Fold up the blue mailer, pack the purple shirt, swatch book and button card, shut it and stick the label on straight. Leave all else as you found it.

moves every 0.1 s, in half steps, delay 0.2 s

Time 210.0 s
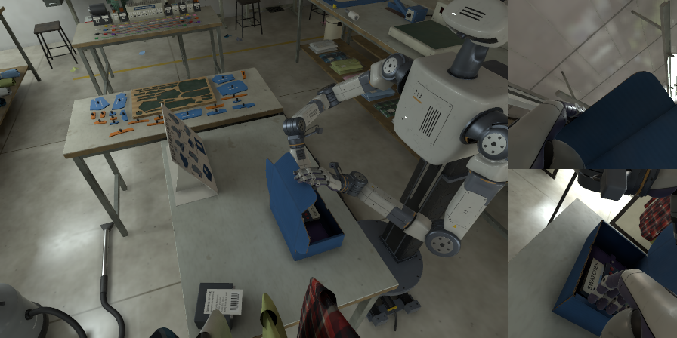C545 R548732463500600499522499402057t515511624i521583625m504583625r487583622l473585609e586691552 L536692415408525471523597507096t515512623i520389622m504394625r487393622l472395602e649717377

Rm500501501 L525546520507500477500i501508502r500501500
L518546516509500471500i501507502
Rm500501501 L512546510510500466500i501508502l500499499e521506519
L495544503510500467500i502511503
L476538497506502473500i502512503
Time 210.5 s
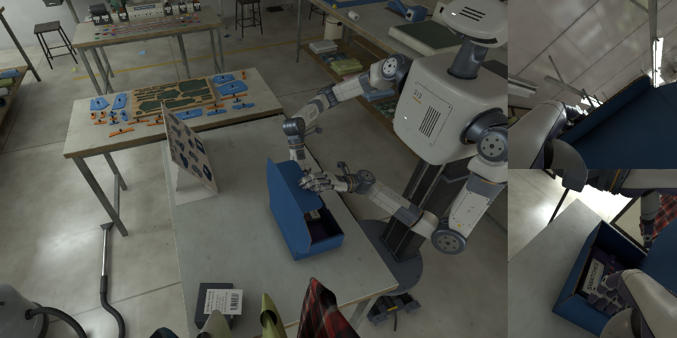C545 R548732463500600499522499402057t515511624i521583625m504582625r487583622l473585609e586691552 L543703419413540472538592513096t515512623i520395624m504393625r487393622l472397603e657720381

L457532491504502480500i502512503m500502500
Rm500502500 L450522485i501511503m500503501
L458514487i500509502
L471510491
Li499505501
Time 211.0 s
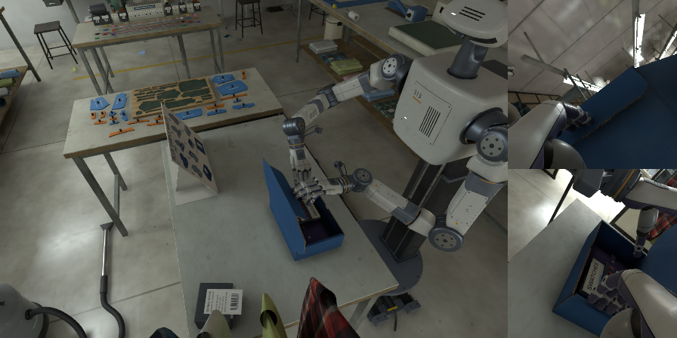C545 R548732463500600499522499402057t515511624i521583625m504583625r487583622l473585609e586691552 L538710418421556475553583517096t516512623i522402626m504393625r487393622l473399604e655720383

Lm500501500
Rm500501501 Li499502500
R499502502 L501504498i499499500r500502500l499498499
R498482501 L522504496t500495502i499497500m500501500
R495458503501504498500t500501500i500499500r500499500 L548506494t500488503i500502500m500503500r500504500l499500500
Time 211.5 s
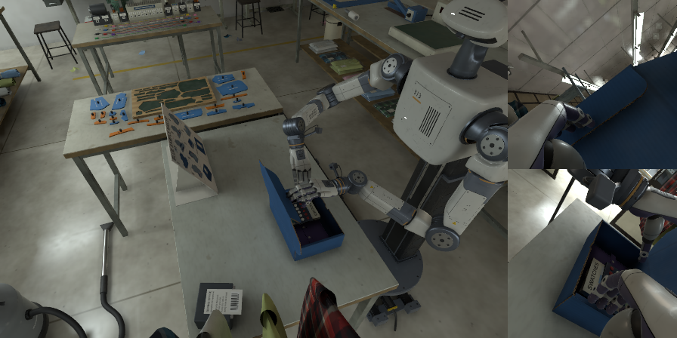C545 R548733463500600499522499402057t515511624i521583625m504583625r487583622l473585609e586691552 L535711417421557475554582517096t516512623i521404627m504394626r487393622l473399604e652719383

R484448504498514493500m500498500 L564504488503500497500t500474504i499512502m500507501r500503500e553502476
R474456509493524488500m500499499r500499500l500499500 L565502478506502495500t500470503i499516501m500509501r500505500l500502501
R466470515491530481500t500506500i500497500m500498499r500499500 L553500456514506490500t501463499i500516500m500513501
R459474517489534480500t500501500i500499500r500499500l500498500 L539496432520510483500t501473497i500512498m500509500r500505500l500502501
R460476515489536480500t500506500i500497500m500498500r500499500 L530490415525512478500t499524497i501484497m500500499e538466403
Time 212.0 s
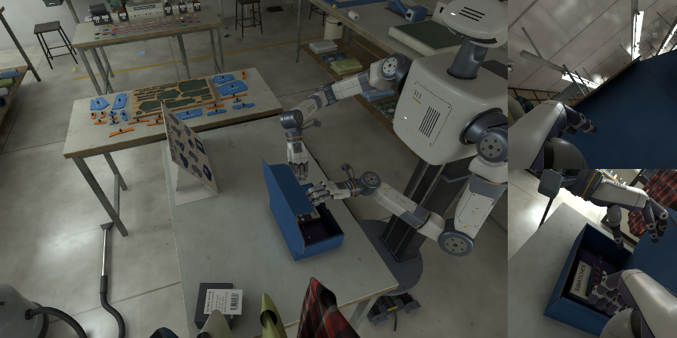C545 R544724464505600496511496401056t515512624i521582625m504583625r487583622l473585609e585689553 L547712414422559478556581518059t516484628i520417629m504402626r487400622l472401605e662720379

R460476515489536480500t500499500i500499500m500500501r500498500 L528488406530514478500t499529499i500483498m500498499e532450386
R460478515490536478500m500498500l500499500 L529488404532514478500t499527499r500501500e531436378
R460476515489534480500t500499500m499500500r500498500l500499500 L527488406530514478500t500508498i500499499m500503500r500504500l500504502e531422376
R460476515489536480500i500499500m500498500 L522486408530514478500t500501500i500501500m500501500r500505500e526408378
R459476517489536480500i500500501m500500501r500499500l500499500 L515484415530514478500t501486500i500507501m500505500r500507500l500505502e520396385
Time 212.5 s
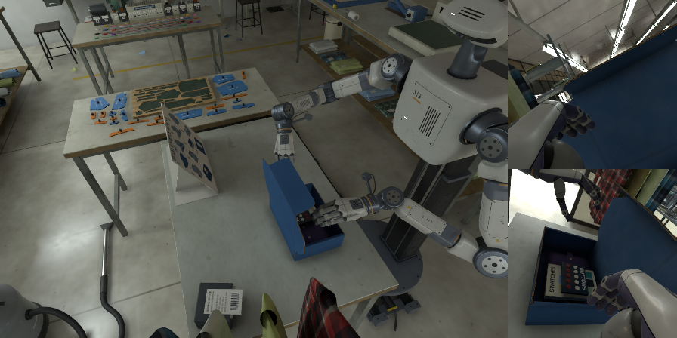C545 R535718467520597484480488403051t515515624i521580625m504581625r488580622l473583609e585687555 L555711394433574501571564528075t515496625i521407626m504406626r488404622l473403606e672710356

R460476513489536480500t500505500i500497500m500499500r500499500 L508480425530514478500t500500499i501500500m500500499l500503501
R459472511489536480500t500501500i500499500r500499500l500498500 L498474432527514479500t500488499i500506500m500504499r500504500l500503501
R458468506489534480500t500506499i500496499m500497499r500499500 L489470440527514481500t499503499i500499499m500504500r500503500l500503501
R457466504489536480500t500499500i500499500m501500500r500499500 L481468446525512480500t500499499i500501499m500505500r500505500l500505501
R457462497489536480500m500498500r500499500 L478466449525512480500t500502500i500502500m500505501
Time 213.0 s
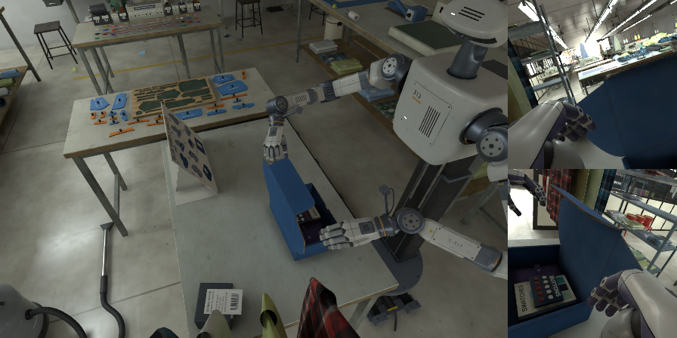C545 R526711470529590468450486415047t515517624i521578625m504580625r488579622l473581609e586686556 L558706376448581527585543532062t515488625i521413626m504410625r488412622l473410609e676686330

R456460495489536480500t500499500m500501500r500498500l499499500 L478466449525512480500t500497500i500504500m500505500r500505500l500504500
R454458492489536480500t500499500m500497500 L478466449527512481500i500505500m500505500l500503500
R457458491489534480500m500500501l500498500 L473466450527512479500t500496500m500505500r500505500l500503500
R457458489489536480500t500505500i500497500m500499500l500499500 L461466457527512479500t500496500i500504500m500505500l500503500
R455458489489536480500t500500501i500499500r500499500l500499500 L445468467527512481500t500496500i500505500m500505500r500505500l500503500
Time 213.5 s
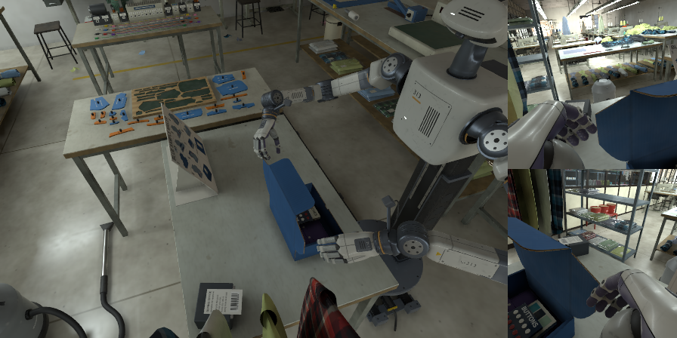C545 R515701468532581451425490435045t515517624i521577625m504578625r488577622l472579609e583685554 L554698364465580548593522529055t515487624i521417626m504418625r488418622l473416610e671665318

R455458490489536480500t500506499i500496499m500497499 L429474480527512481500t500496500i500505500m500504500l500503500
R459460492491534481500t500499500i501500500m500498500 L422478489526512483500i500505500l499503500
R473474494493522488500i500501500 L443484495518508489500t500492499i500505499m500503499
R489490497497510495500 Lt501483497i500509499m500505499
L499498502501500498500t500501500i500501500m499500500
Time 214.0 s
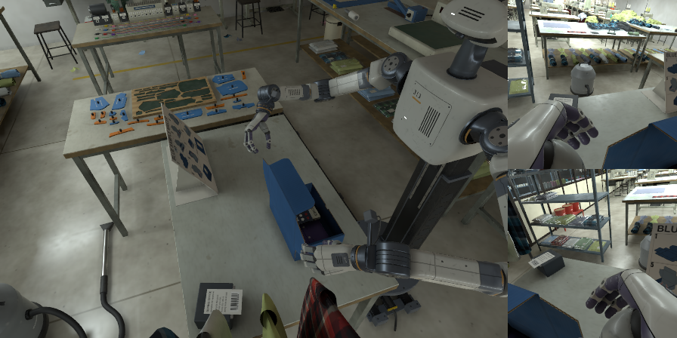C545 R505690465528571436408500460039t515521624i521574625m504576625r488576622l472578609e578683552 L539691358483571568597501522043t515482624i521424625m504425625r488424622l473421610e655666319

Lm500498501
R502500501
L498502499i500498500
hold
hold
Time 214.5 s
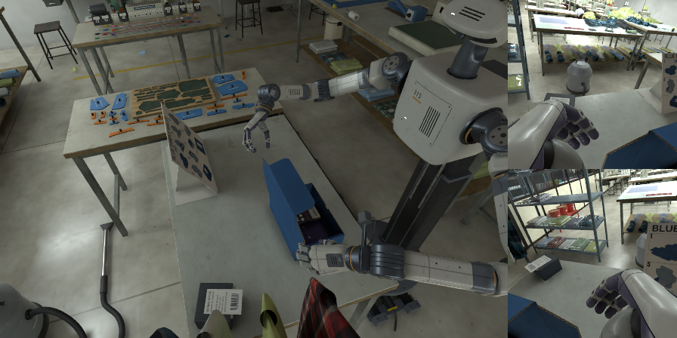C545 R504690465527571435408500462042t515519624i521575625m504576625r488576622l472578609e578683551 L538690358485571569598500522041t515481624i521426625m504425625r488424622l472422610e651667321

L501500498
L501500498
hold
hold
R506516487t500504500i500499500m500499500r500497500l500497500 L496514513t500496500i500501500m500501500r500503500l500503500
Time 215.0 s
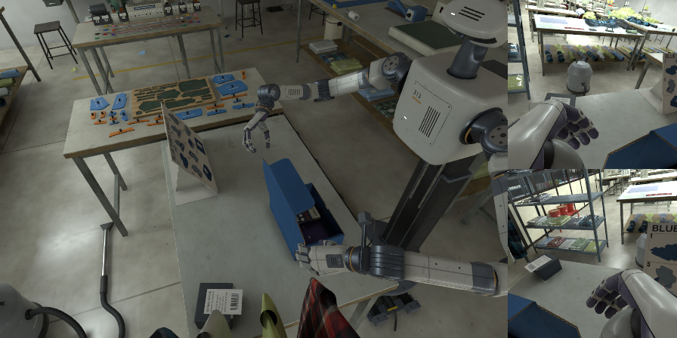C545 R504690465527571435408500462042t515519624i521575625m504576625r488576622l472578609e578683551 L538690358485571569598500522042t515481624i521425625m504425626r488424622l472422610e651667321

R512530474t501513497i500494499m500496499r500494500l500494500 L493530529t501487498i500506499m500504499r500506500l500506500
R515542463t500505500i500496500m500495500l500496500 L490542541t500495500i500504500m500505500l500504500
R514542462t500503500i500496500m500495500r500495500l500496500 L488544538t500497500i500504500m500505500r500505500l500504500
R513542464i500497501m500496501r500496500l500496500 L488542538t499500501i500503501m500504500r500504500l500504500
R512538466i500496500m500496500 L489538536i500504501m500504500
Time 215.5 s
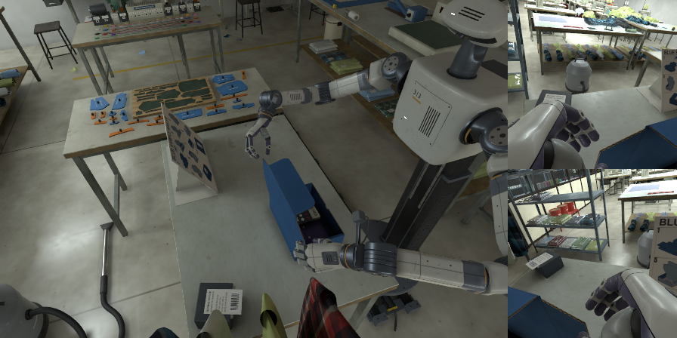C545 R506695461527571435408500462029t516527623i521571625m504572625r488571622l472573609e579685550 L537695363485571569598500522029t516473623i521429625m504428625r488429622l472427610e649669322

R509526478t500504499i500498499m500499499 L492524525t500495499i500503499m500502499
Rt501516496i500493498m500496498 L497512510t502484496i500508498m500506499
Rt500502500i500498500m500499500 Lt500501500i500501500m500501500
Rt501508498i500494499m500497500 Lm500499501
Rt499491502i500503501m500501501 Lt499509502i500497501
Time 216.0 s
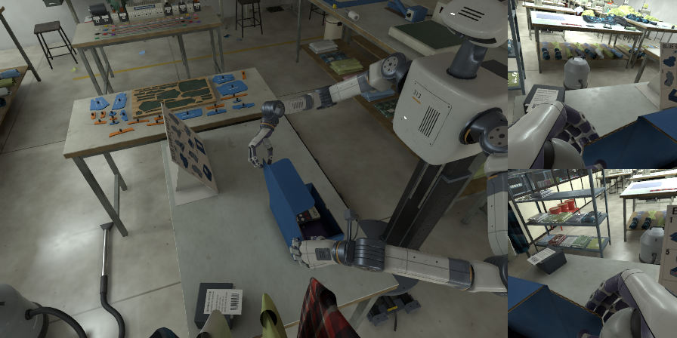C545 R508702455527571435408500462016t516535622i521565624m504566624r488567622l472570609e580689546 L535702369485571569598500522014t516465622i521436624m504435624r488433622l472430610e647673324

L500500500500502500500
Rt499498502i500499501m500497501r500495500l500495500 Lt500496501i500505500m500505500r500505500l500506500
Rt500502501i500497501
Ri500496500m500495500r500495500l500494500 Lt500495500i500505500m500506500r500505500l500506500
Rt500504500i500495500m500495500r500495500l500494500 Lt500494500i500506500m500505500r500505500l500506500
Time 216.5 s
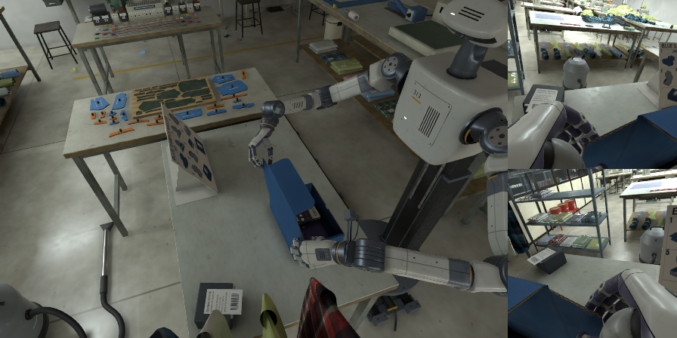C545 R508702455527571435408500462020t515530624i521564625m504565625r488565622l472567610e580689546 L535702369485571569598500521020t515471625i521436626m504436626r488435622l472433610e647673324

Rt500504500i500494500m500495500r500495500l500494500 Lt500494500i500505500m500505500r500505500l500506500
Rt500504500m500495500r500494500l500494500 Li500506500m500506500r500506500l500507500
Rt500504500i500495500m500494500r500494500l500494500 Lt500494500i500506500m500506500r500506500l500507499
Rt500504500i500494500m500495500r500494500l500494500 Lt500494500i500506500m500506500r500506500
Rt500504500i500494500m500494500r500495500 Lt500494499r500505500
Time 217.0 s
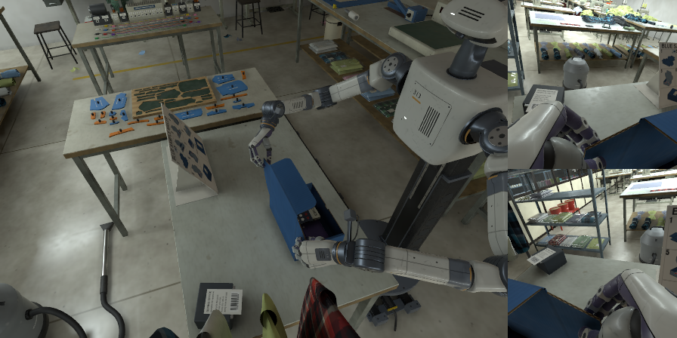C545 R508702455527571435408500462007t515535624i521557626m504557626r488557622l472558610e580689546 L535702369485571569598500521004t515463625i521444626m504444626r488443622l472443610e647673324

Rt500505500 Lt500494498i500504498m500501499r500506500l500504500
Rt500504499i500497499m500499499r500495500l500496500 Lt501489495i499506497m500502498
Rt501510496i500495497m500499498 Lt502484493i499508496m500503497r500503499
Rt501515494i499493497m500497498r500497499 L500500500r500503498
Rr500497498 Li500509497m500503499l500501500
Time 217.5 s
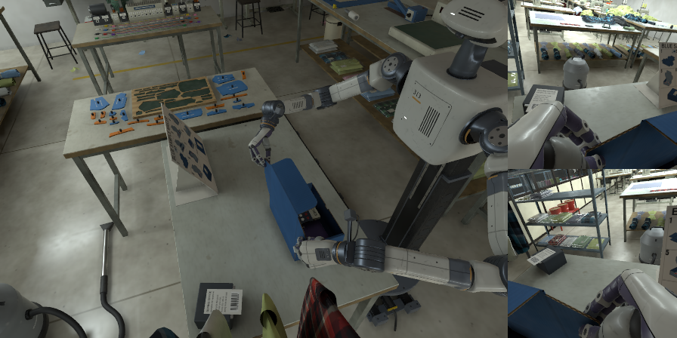C545 R508702455527571435408500462000t515538625i521553626m504552626r487550623l472551610e580689546 L535702369485571569598500521000t515461625i521447626m504447625r487450623l472450609e647673324

Rt501515495i499491497r501496498 Lt501485495
Rr501497499 Lr501502499
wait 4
L500498500
hold
hold
R504500501500516500500 L506498502500484500500
R510500503500532500500 L510498503500468500500
R514500502500540500500 L515500507500460500500
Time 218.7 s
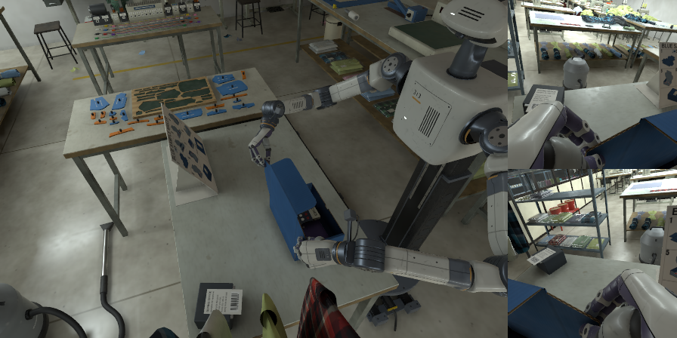C545 R508702455527571435408500462000t515539624i521553626m504552625r487549622l472550610e580689546 L535702369485571569598500521000t515461625i522447626m504448625r487450622l472451609e647673324

R516500503500542500500 L515500507500460500500
R512502502500542500500 L510500507500458500500
R513502500500542500500i500493497r501495497 L508500507500458500500e514526510
R513502500500542500500 L510500509500458500500
R517502499499542498500 L514500510500458500500
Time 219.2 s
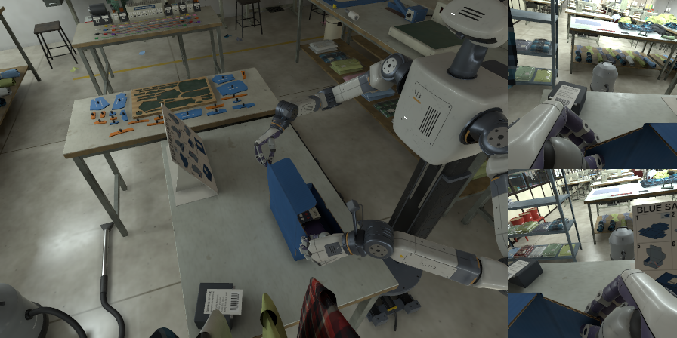C545 R510702455506571430400500491000t515538625i521552626m504552625r487551623l472550610e586693549 L537702370465571561587500549000t515461625i522448626m504447626r487449622l472451609e653674324

R520502496499542498500 L516500515502458501500
R525502495499542498500 L518500518502458501500i498507497m501505497r501506497
R527502494500542500500i499495498 L518502522502458499500
R530504490500542500500 L519502527502456499500
R534504485501542498500 L519502533502456499500e465550548
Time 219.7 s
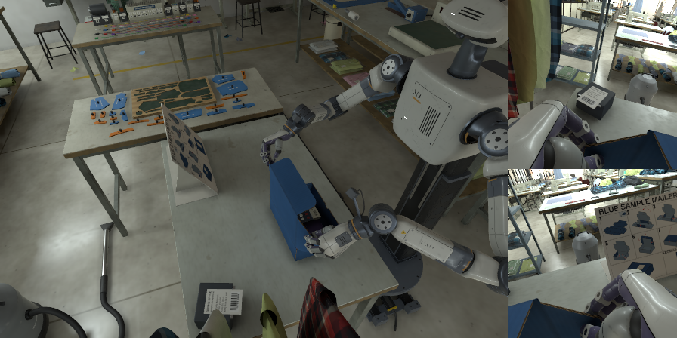C545 R513702455482571432403500525000t515538625i522551625m504553626r487553623l472550610e593702542 L539702371446571546565501576000t514461625i521448626m504446626r487447623l472451609e654683329

R540504477499542498500 L518502543500458500500
R545504463499542498500e515534415 L517502555500460500500
R547504454500538500500 L513502567500464500500
R546508451501528504500i499492497r501496498 L511506568499472504500
R545516455498516512500i499490496 L514514563495482509500i500511496m500504499r501501500
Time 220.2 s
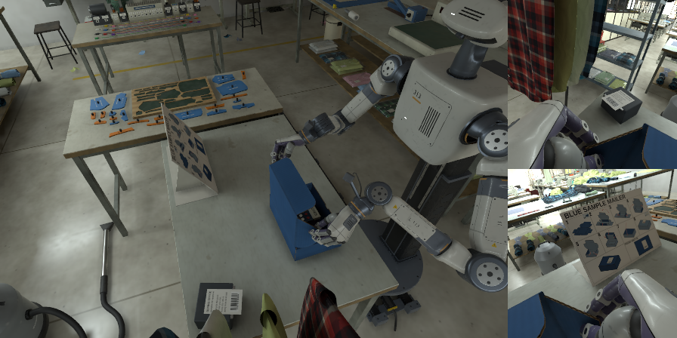C545 R521702452459570442418500557000t515539624i521553626m504552625r487550622l472550610e599712526 L544702378433571524535501594000t515460624i520447626m505447625r487449621l472451609e645695341

R552528474497506522500t499513495i499489496r500501500 L531526549490492520500e515528527
R561542493498502533500 L549540538483498528500e548524506
R563554505499500537500 L558552530480500532500t498487495m500503498e565522499
R561562506499500537500t496511495 L556560528478500531500
R555570506501500538500e565498555 L549568525478500531500
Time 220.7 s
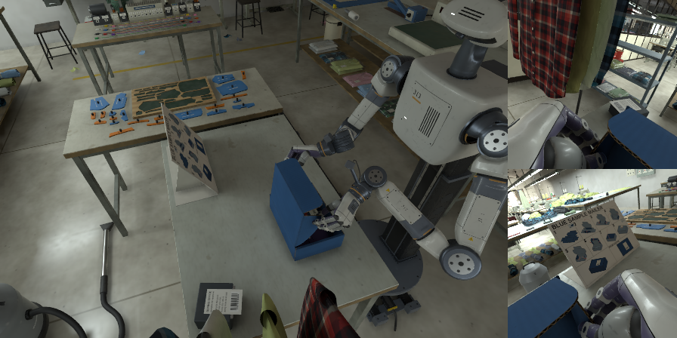C545 R532705447440562449429489570000t518540624i521558627m504552625r488547620l472550610e609717521 L549705389422562508519511598000t518460624i521442627m504448625r488452621l472451609e644704351

R548576506501500538500e553496545 L544574522478498531500t497487495m500501500
R538576512502498536500m500499500e535492542 L539576510479500529500
R524570518503496532500t497509497i499489497 L532570499480502525500
R512550514504496520500t499503499i500496499m500501500 L520550496485504514500
Rt500499500i500501500r500501500l500501500 L507524498
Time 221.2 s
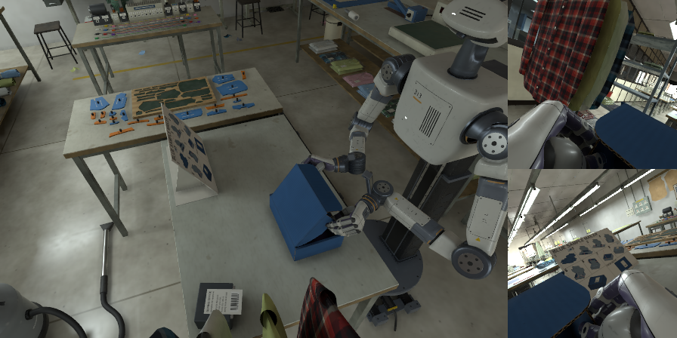C545 R544717451422537451439468572000t518540624i521558627m504551625r488548620l472550610e624717533 L562717393407537496509533594000t517460624i521442627m504449625r488452621l472451609e657708354

Rt500497500i500504500m500503500r500503500l500503500
Lt496487495
Rm500502500
R498502499t500498500i500503500m500503500r500504500l500504500
Rt500499500i500503500m500504500r500504500l500504500
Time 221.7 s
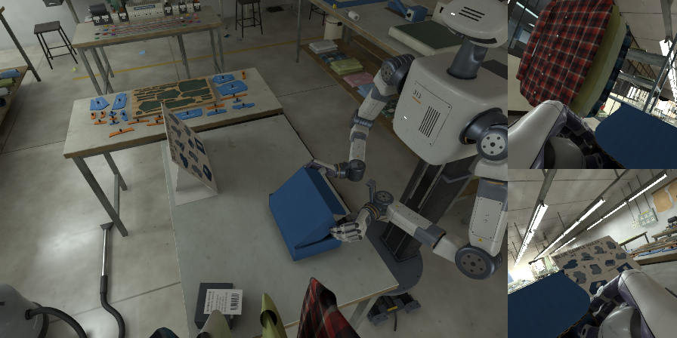C545 R546723452419531450441461571005t518538624i521561627m504553625r488550620l473552610e625716536 L564723393405530495508539592000t517460624i521443627m504449625r488452621l472451609e660709353

Rt499498500i500501499m500505500r500508501l500510500
R500500500t498498500i500498498m500504500r500507501l500506500
R501500502t498495500i500500498m500505500r500508501l500506500 Lm500499500
R508500509i500500499l500505500
R516500515t499494500i500504500m500505500r500506500l500506500 Lt496488495m500502498
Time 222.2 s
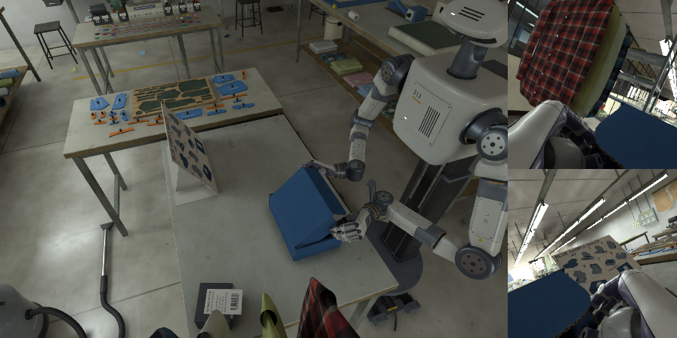C545 R545723452419531450441461571011t517535624i521563626m504559625r488558621l473561610e625716536 L564723393405530496508539592000t517460624i521443627m504449625r488452621l472451609e660709353

R526500525m500504500 L500506500
R532500533t500495500i500505500m500506500r500505500l500505500
R521498542505496497500
R503494547512490495500t500495500i500505500m500505500r500505500l500506500
R475490549520484489500
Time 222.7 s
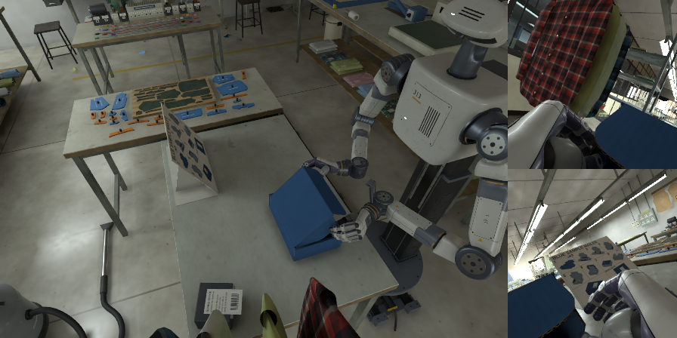C545 R550723457419531450441461571023t515528624i521566625m504566625r488566621l473568610e628714541 L564723392405530496508539592000t517460624i521443627m504450624r488452621l472451609e660709353

R456486547527480485500t500494500i500505500m500505500r500505500l500505500e453446578 Lt495487495i499515494m500501500
R447480543530478484500e442438574
R452478535530476484500t500495500i500504500m500505500r500505500l500504500e440434567
R459476525530476484500i500503500e443436558
R466476517530476484500t500496500i500504500m500504500r500505500l500505499e442438545
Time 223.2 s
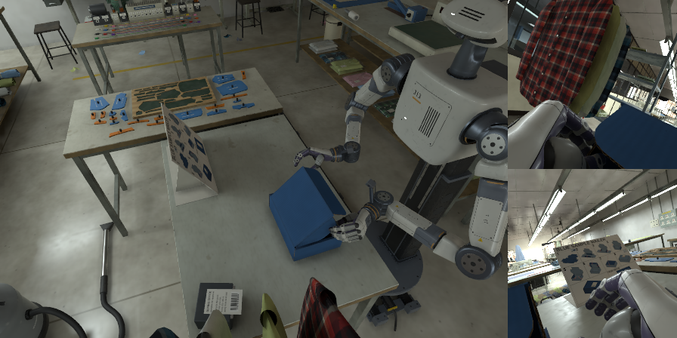C545 R545721468430547447429456555037t515521624i521573625m504573625r488573622l473575610e622704558 L564723392405530496508539592000t516461624i521443627m504450624r488452621l472451609e660709353

R470476510531476482500
R471476506532476483500t500495500i500504500m500504500r500504500l500505500
R474476503532476483500i500503500
R477474501531476482500t500495500i500505500m500504500r500504500l500503500
R482476499531476482500m500503500l500502500
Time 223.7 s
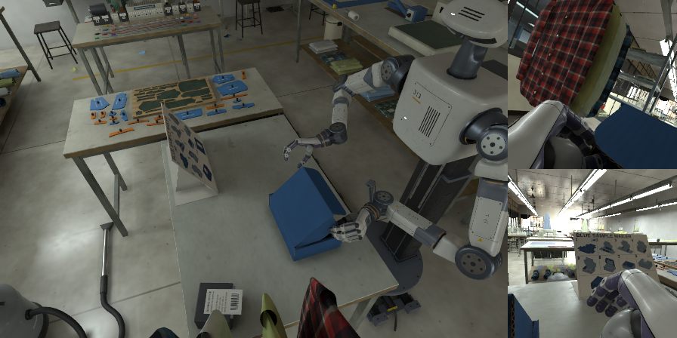C545 R537716472449569449414456527047t515516624i521578625m504578625r488579622l473582609e608688569 L564723392405530495508539592000t516461624i521443627m504450624r488452621l472451609e660709353

R487476494531476482500t500495500i500505500m500505500r500505500l500504500
R491476489531476482500
R496476486531476482500t500495500i500504500m500505500r500505500l500504500
R501476482532476483500i500503500l500501500
R506476479532476483500t500496500i500504500m500504500r500504500l500503499
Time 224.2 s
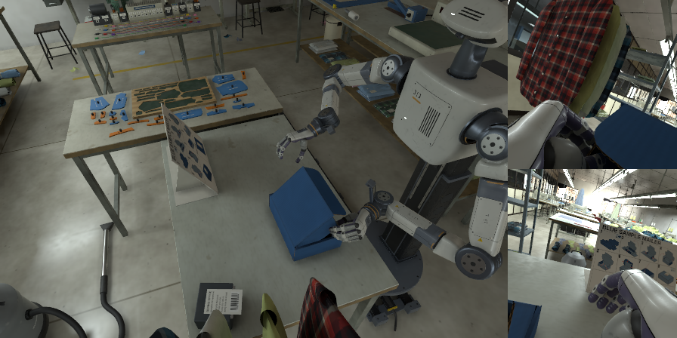C545 R534711471469587461406466499060t515509624i521585625m504585625r488585622l473587609e595677571 L564723392405530495508539592000t516461624i521443627m504450624r488452621l472451609e660709353

R512476474531476482500t500497500i500503500m500503500r500503500l500503499
R515476471531476482500t500496500i500504500m500504500r500504500l500505498
R516478469530476484500t500496500i500504500m500504500r500504500
R514480467530478484500t500496500i500504500m500504500r500504500l500503499
R516486461526484485500t500496500i500504500m500504500r500504500l500503499
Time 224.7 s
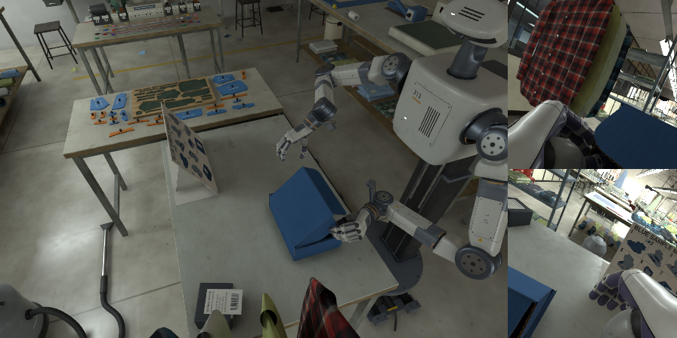C545 R536706467488598482405484473071t515504624i521590625m504590625r488591622l473592608e583673564 L564723392405530495508539592000t516461624i521443627m504450624r488452621l472451609e660709353

R519492449519490485500t500495500i500504500m500504500r500504500l500503499e445506427
R520502439512498489500t500495500i500504500m500504500r500504500l500503499
R521510431507504492500t500496500i500504500m500504500r500504500l499503498
R523516425504508493500t500496500i500504500m500504500r500504500l499504498
R521518423502508494500t500496500i500504500m500505500r500505500l499505498
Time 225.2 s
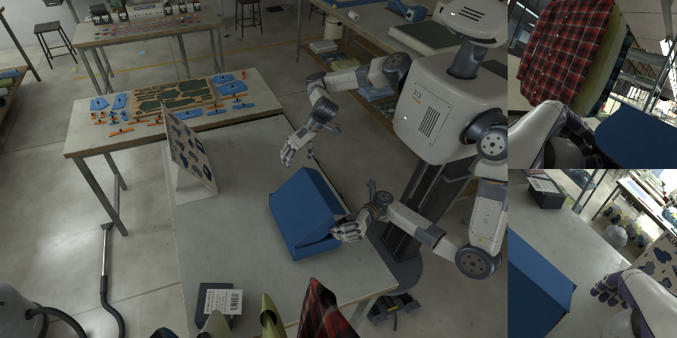C545 R541703457501600500408501460085t515497624i521596625m504596625r488597622l473597606e570675548 L564723392405530495508539592000t516461624i521443627m504450624r488452621l472451609e660709353

R521518423502508494500t501496500i500504500m500505500r500505500l499505497
R521516423502508494500t501496499i500504499m500505500r500505500l500504498
R523516423504510495500t500497499i500503499m500504500r500504500l500504498
R520516429504510495500l500502499e490512415
R514512454501506496500
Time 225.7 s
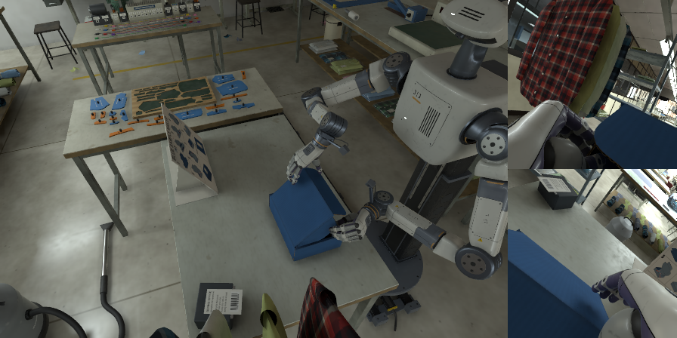C545 R547707438507600502406507466096t515490624i521603625m504604625r488604622l472602603e564682526 L564723393405530495508539592000t516461624i521443627m504450624r488452621l472451609e660709353

Rt500499500i500501500
R501500498
hold
hold
hold
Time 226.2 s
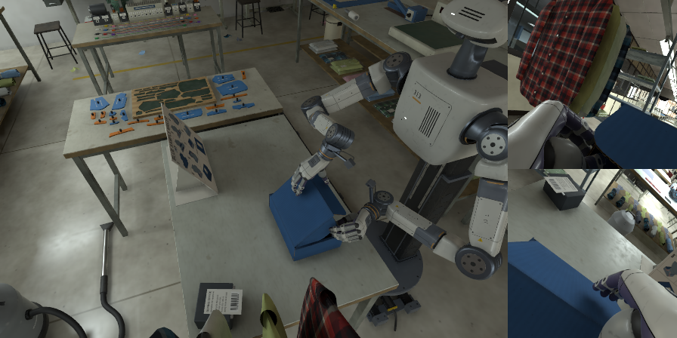C545 R550709429510599503405510471096t515487623i521606624m503606625r487607622l472604602e563684514 L564723393405530495508539592000t516461624i521443627m504450624r488452621l472451609e660709353

R500506500499500502500r500497500l500499501 Lt496490496i499511496m500500501
R502512501499500504500t500505501i500497501m501499500r500494500l500497502 L498506499t498497499i500504499m500500501
R502514501499500504500i500496501m501495500r500496500 Lt500501500i500499500m500499500r500499500l500499500
R502514501499500504500i500496501m500495500r500496500l500496502 L499506498
R502514501498500506500i500495500m500495500r500497500 L497504497t500502500i500498500m500497499r500497500l500497500
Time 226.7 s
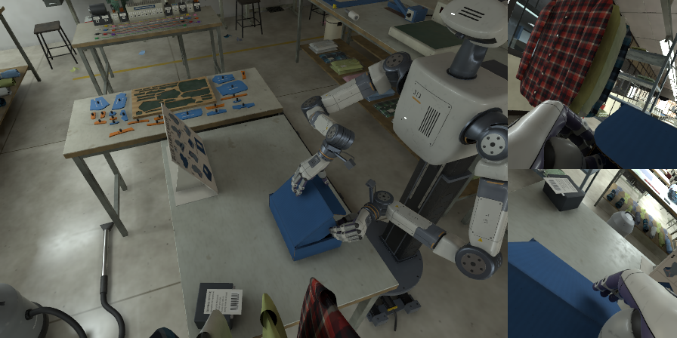C545 R550710429508600503405509470096t515489623i521605624m504606625r488604622l472603603e564684514 L564723393405530496508539592000t516461624i521443627m504450625r488452621l472451609e660709353

R502514499t500505501i500498500m499500500r500495500l500497502 L499502496t499500500i500501500m500499500r500499500l500499500
R502510499499500504500t500509502i500497501m500500501 L519502493t499507499i500493499m500491500r500489500l500492500
R501506498499500504500t500510502 L542502492i500495499m500493501r500491500l500490500
R506512502497500511500i500496501m500498500r500498500l500499501 L555502490t498512499i500491499m500488501r500487501l500486500
R510522503494500521500i500495501 L555500485498502499500t498509499i500495499m500491501r500490501l500491500e533482473
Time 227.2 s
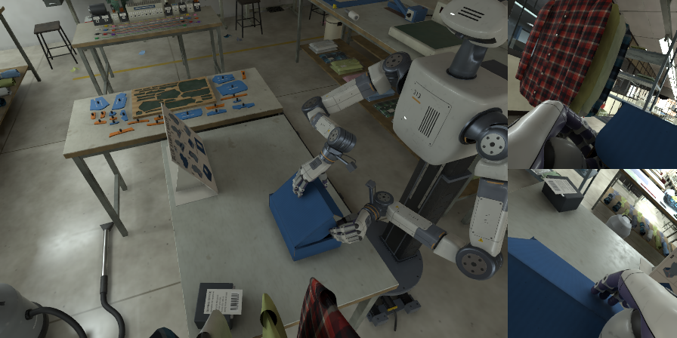C545 R550712429505600502405506470092t515493624i521599625m504601625r488598622l472598606e565686516 L564723392405531496509539592004t517464625i521441627m504448624r488450621l472449609e661708353

R511530503492500527500 L531498468490506497500t499504500l500492500e521470458
R510530503491500529500t501502500 L504498445483508495500t500499501e512456445
R508530502491500531500t501502500 L487496431480510492500r499499500l500497500
R506532502490500533500 L484498430478510489500t500497500i500501500
R508536502489500536500t500503500m500499500r500499500e522522517 L483498438478512489500
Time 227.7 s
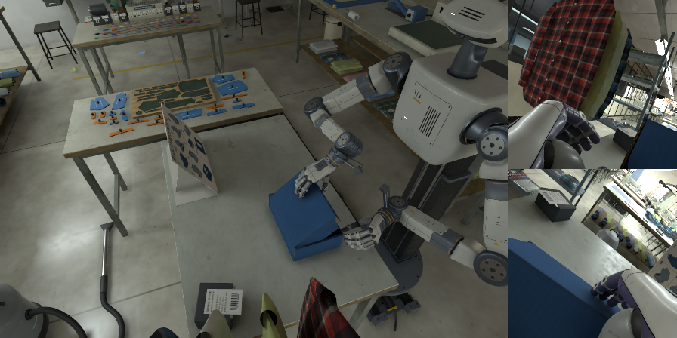C545 R552717429488599496405487471083t515500625i521596626m504600625r488595622l472596607e568689519 L574723386406533497512544589028t515476624i521433625m504434625r488433622l472432609e668702344

R510538503489500536500e521522515 L482498449478512491500
R511540503491500529500i500498500l500499500e522520511 L480498463478510491500
R511540503495500515500i500497500m500499500r500499500e519518508 L477498472478510491500
R507532504501500496500i500496500l500499501 L477496480478510491500
R503524503506500479500t501503500m500498500 L476498482478512489500
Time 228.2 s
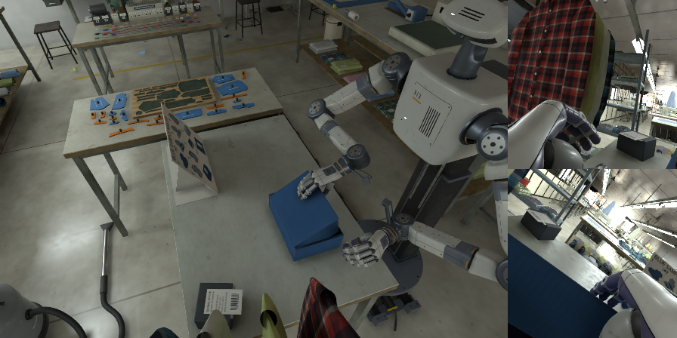C545 R553723429463592488412461473081t515501625i521596626m504599625r488595622l472596607e572694523 L571723373408539499523557579024t515473624i521433625m504433625r487433622l472431609e670691333

R501514502509500469500m500499500r500499500 L476498484478512489500
R502512501512500466500t500503500 L473498486478512489500
R504508501512500466500 L475498486478510491500
R504506501510500466500r500499500e487488488 L473498486478510491500
R506504502510500467500t500505500i500497500m500497500l500498501 L476498484478510491500
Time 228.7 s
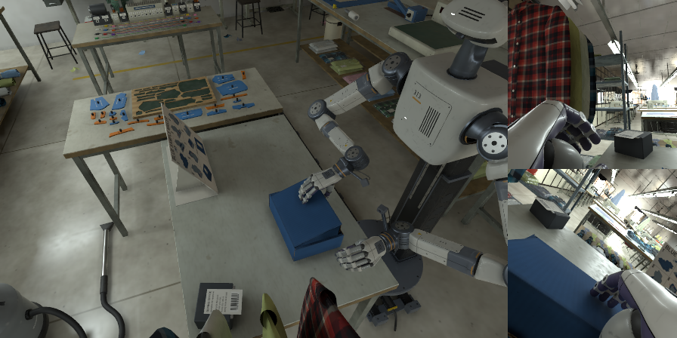C545 R555729430474596492408473472079t515502625i521595626m504597625r488594622l472595607e573694523 L565722368412547499536569563024t515473624i521434625m504433625r487433622l472431609e668686329

R506504502508500473500t500506500i500496500l500501500 L475496486478512491500
R508504502506500479500t500506500i500495500m500495500 L477498485478512491500
R508502502505500483500t500505500i500495500m500495500 L477498485478512489500
R506504502505500485500t500499500i500498500r500501500 L477498487480510490500e487476488
R504508501505500485500t500492500i500502500m500499500r500502500l500502499 L475496486480510492500
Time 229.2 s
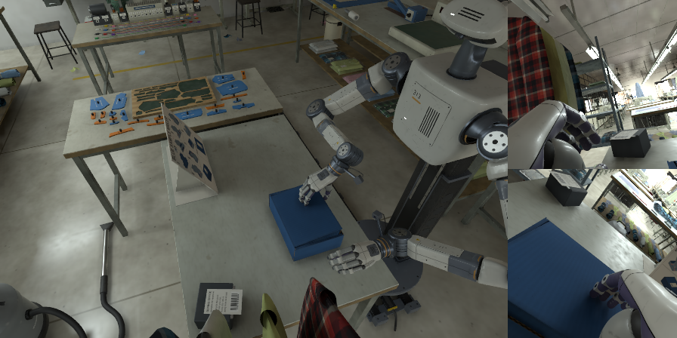C545 R557729430495600498405495471072t515508625i521593626m504598625r488593622l472594607e571692521 L559722364415553498546575547024t515473624i521434625m504433625r487433622l472431609e666681326

R502516501505500483500t500488500i500505500r500503500l500503499 L475496486478510491500
R500518500505500485500t500490499r500503500 L476498484478512491500
R500514500503500489500 L475498486478512489500
L475498486478512491500
Rt500499500m500498501 L475498486478510491500
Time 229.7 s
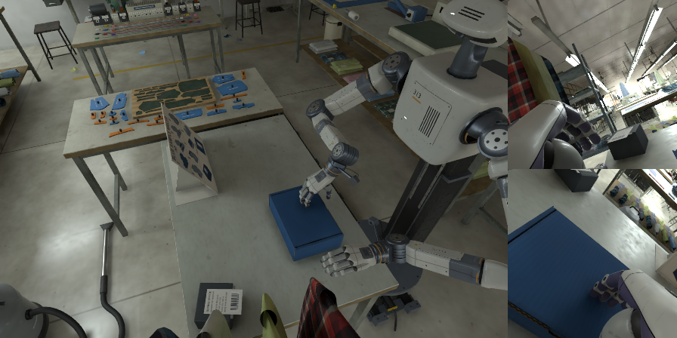C545 R558731431509600503405510471081t515500625i521595626m504597625r488596622l473596606e571692520 L553722360420560494556578527024t515473624i521434625m504433625r487433622l472431609e664676324

L477498487480510492500
L484498491487506494500
Rm501497502
Rm501496502
hold
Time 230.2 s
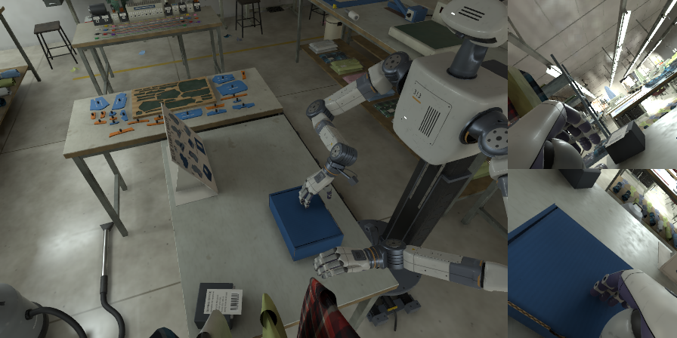C545 R558732431511599503405512471084t515498624i521596626m504598625r488596622l473597606e571692519 L548721357424564491563577509024t515473624i521434625m504433625r487433622l472431609e662673322

hold
R500486500 Lt500501500r500499500
R499464502501498498500m500499500r500498500l500499501 L500498500i500499500m500499500l500499500
R493452504500492500500t500505500i500498500
R487456509498484499500t500510501i500495501m500500499r500496500l500496502 L500496500
R479464514498474501500t500503500i500496500m500497499
